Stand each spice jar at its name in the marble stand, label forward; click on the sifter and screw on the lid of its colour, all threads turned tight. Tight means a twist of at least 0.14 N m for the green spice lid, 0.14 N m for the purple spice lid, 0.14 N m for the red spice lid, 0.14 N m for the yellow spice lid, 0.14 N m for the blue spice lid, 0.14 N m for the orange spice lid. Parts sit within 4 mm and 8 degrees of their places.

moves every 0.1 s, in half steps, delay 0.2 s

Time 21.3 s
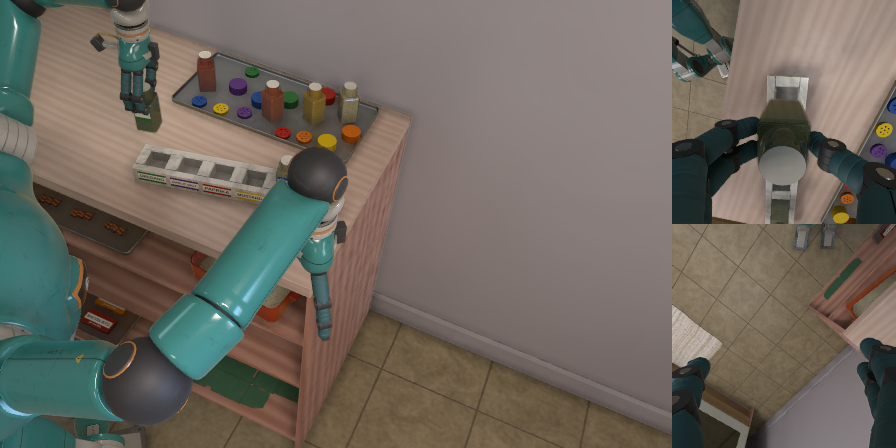C549 R506702389500600500466500594126t500425646i512574647m488574647e463667331 L421717509500600500517500598037t500527645i512472647m488472646e360686542

hold
hold
L501522501
L497546500
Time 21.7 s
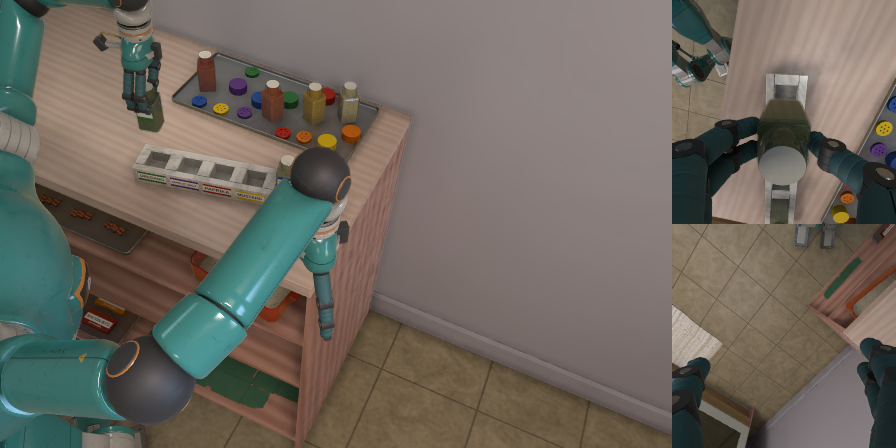C549 R506702389500600500467500594126t500425646i512574647m488574647e464667332 L421717509500600500518500598037t500527645i512472647m488472646e361686542

L497570500
L500582500
L499572499
L497548500
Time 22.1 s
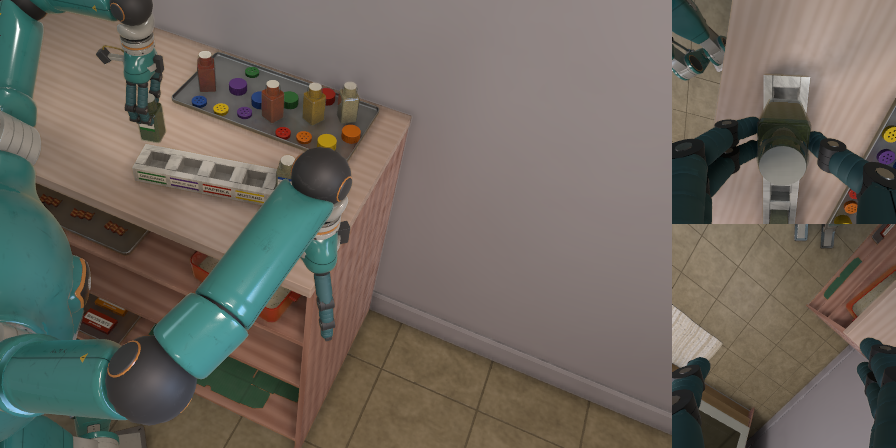C549 R506702389500600500467500594126t500425646i512574647m488574647e464667332 L421726509500600500517500598037t500527645i512472647m488472646e358689543

L500524500
hold
hold
hold
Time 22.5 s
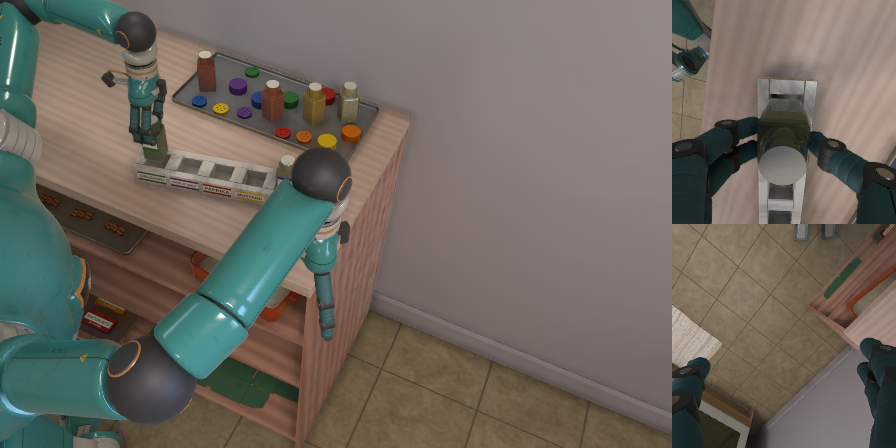C549 R506702389500600500467500594126t500425646i512574647m488574647e464667332 L421738509500600500518500598037t500527645i512472647m488472646e356691544

hold
L497512503
L497526506
L499536504
L500538500
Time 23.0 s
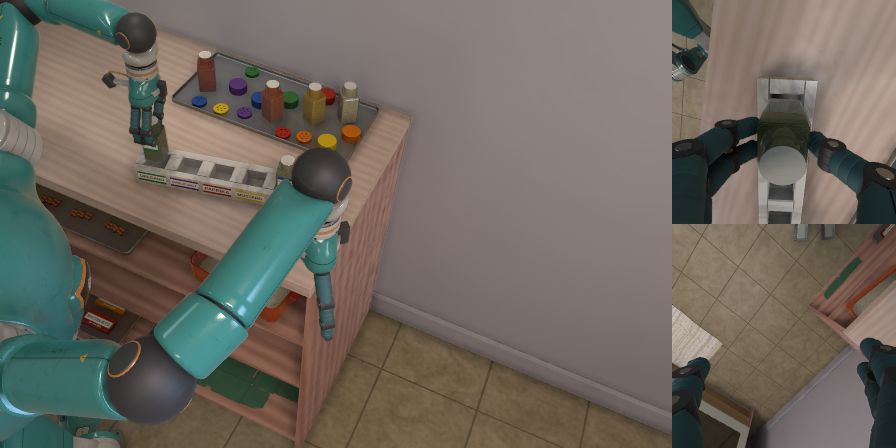C549 R506702389500600500467500594126t500425646i512574647m488574647e464667332 L421739509500600500518500598037t500527645i512472647m488472646e356692544

L500532500
L500522500
L499510499
L499502499
